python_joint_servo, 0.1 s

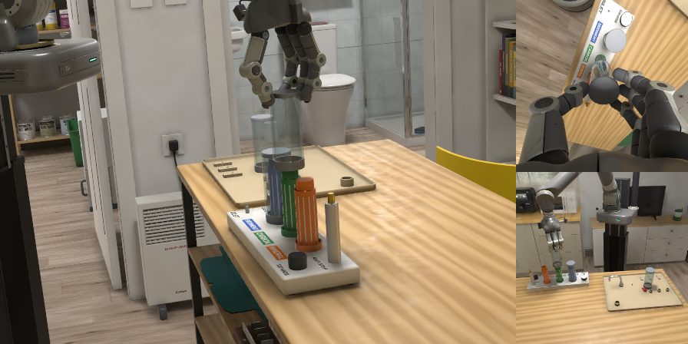R joints -6 39 -32 92 8 65 -104, 633 -164 293, 2 2 -100, 62 78 3, 50, tips 0 -34 175, 30 26 177, 0 39 179, -30 27 177. Torso joints 893. Base. Camera 951 -1618 534, -24 94 -25, 97 23 -7
arm.servo_j([-0.107, 0.675, -0.560, 1.608, 0.144, 1.139, -1.821])
arm.gripper.move(0.050)
arm.move_thumb(0.000, -0.034, 0.175)
arm.move_index(0.030, 0.026, 0.177)
arm.move_middle(0.000, 0.039, 0.179)
arm.move_ring(-0.030, 0.027, 0.177)
torso.move(0.893)
base.move(0.000, 0.000, 0.000)

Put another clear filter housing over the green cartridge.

arm.servo_j([-0.091, 0.695, -0.541, 1.623, 0.177, 1.095, -1.826])
arm.gripper.move(0.036)
arm.move_thumb(0.000, -0.024, 0.173)
arm.move_middle(0.000, 0.024, 0.176)
arm.move_ring(-0.030, 0.025, 0.177)
